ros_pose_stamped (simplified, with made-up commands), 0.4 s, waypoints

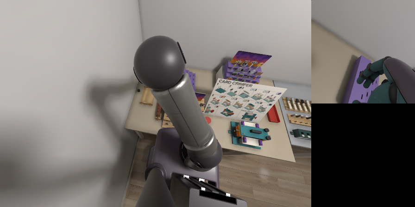R 521 162 245, -1 -1 -100, 99 -11 -1, 30, tips 15 24 125, 24 69 126, 6 69 125, -10 40 66, -22 39 59. Base. Camera 2 168 880, 42 8 -90, 19 -98 0
pose: {position: {x: 0.5212, y: 0.1622, z: 0.2454}, orientation: {x: 0.746, y: 0.666, z: -0.007, w: 0.001}}
gripper: {position: 0.0303}
thumb: {thumb_x: 0.0151, thumb_y: 0.0239, thumb_z: 0.1245}
index: {index_x: 0.0242, index_y: 0.0691, index_z: 0.1257}
middle: {middle_x: 0.0062, middle_y: 0.0694, middle_z: 0.1254}
ring: {ring_x: -0.0095, ring_y: 0.0401, ring_z: 0.0660}
little: {little_x: -0.0216, little_y: 0.0392, little_z: 0.0593}
base: {forward: 0.0000, left: 0.0000, turn_left: 0.000}

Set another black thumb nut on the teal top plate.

pose: {position: {x: 0.5768, y: 0.2775, z: 0.1705}, orientation: {x: 0.547, y: 0.837, z: 0.000, w: 0.002}}
gripper: {position: 0.0300}
thumb: {thumb_x: 0.0152, thumb_y: 0.0239, thumb_z: 0.1245}
index: {index_x: 0.0242, index_y: 0.0690, index_z: 0.1257}
middle: {middle_x: 0.0061, middle_y: 0.0699, middle_z: 0.1254}
ring: {ring_x: -0.0096, ring_y: 0.0400, ring_z: 0.0660}
little: {little_x: -0.0214, little_y: 0.0392, little_z: 0.0593}
base: {forward: 0.0000, left: 0.0001, turn_left: 0.000}
